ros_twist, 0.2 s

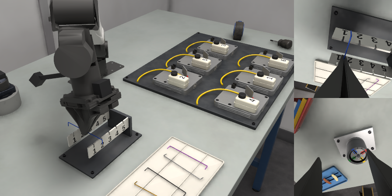R 398 -296 122, 7 -2 -100, 4 100 -2, 75. L 336 17 78, 26 -6 -96, -7 99 -9, 0. Camera 758 -290 483, -53 65 -54, 77 64 1

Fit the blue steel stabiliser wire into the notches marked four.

right_twist: {linear: {x: 0.000, y: 0.000, z: 0.000}, angular: {x: 0.00, y: 0.00, z: 0.00}}
right_gripper: {position: 0.075}
left_twist: {linear: {x: -0.004, y: 0.112, z: 0.031}, angular: {x: -0.01, y: -0.01, z: 0.00}}
left_gripper: {position: 0.000}
